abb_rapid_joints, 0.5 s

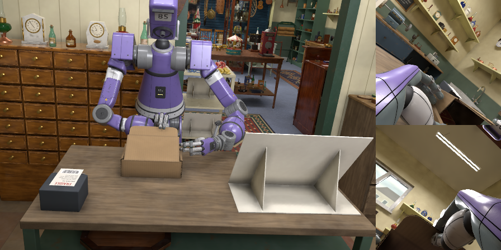R joints 53 19 -90 101 -94 -94 96, 438 19 135, 100 -6 -7, 7 -1 100, 0, tips 13 40 124, 22 52 126, 6 53 125, -10 43 55. L joints 35 41 -28 91 -37 34 155, 498 106 87, -2 -99 -11, -99 4 -16, 41, tips 11 -17 124, 24 -73 125, 6 -74 125, -10 -41 66. Torso joints 446. Base. Camera 1776 22 630, -94 7 -33, 5 100 7
T_ROB_R: MoveAbsJ [52.7,18.6,-89.9,101.3,-94.2,-93.5,95.6], vmax, fine, tool0;
T_ROB_R: g_MoveTo 0.0;
T_ROB_R: Set_thumb [13.5,40.1,124.1];
T_ROB_R: Set_index [21.6,52.3,126.2];
T_ROB_R: Set_middle [6.3,53.4,125.2];
T_ROB_R: Set_ring [-10.2,43.1,55.3];
T_ROB_L: MoveAbsJ [35.0,41.4,-27.8,90.7,-36.6,34.3,154.9], vmax, fine, tool0;
T_ROB_L: g_MoveTo 41.5;
T_ROB_L: Set_thumb [10.8,-17.4,124.2];
T_ROB_L: Set_index [23.6,-73.5,125.0];
T_ROB_L: Set_middle [5.8,-74.4,125.4];
T_ROB_L: Set_ring [-9.9,-40.5,65.7];
Set_torso [446.2];
Set_base [0.0,0.0,0.0];

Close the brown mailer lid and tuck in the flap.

T_ROB_R: MoveAbsJ [54.7,21.5,-89.3,105.9,-92.2,-89.7,95.4], vmax, fine, tool0;
T_ROB_R: Set_thumb [17.8,55.0,118.9];
T_ROB_R: Set_index [20.3,38.2,120.2];
T_ROB_R: Set_middle [5.7,46.3,121.5];
T_ROB_R: Set_ring [-10.2,43.1,55.2];
T_ROB_L: MoveAbsJ [46.5,44.5,-32.2,84.3,-41.4,43.4,153.8], vmax, fine, tool0;
T_ROB_L: g_MoveTo 61.0;
T_ROB_L: Set_thumb [15.1,-9.4,124.4];
T_ROB_L: Set_index [24.2,-85.3,125.4];
T_ROB_L: Set_middle [6.7,-84.3,125.2];
T_ROB_L: Set_ring [-9.9,-40.9,65.6];
Set_base [0.0,0.1,0.0];
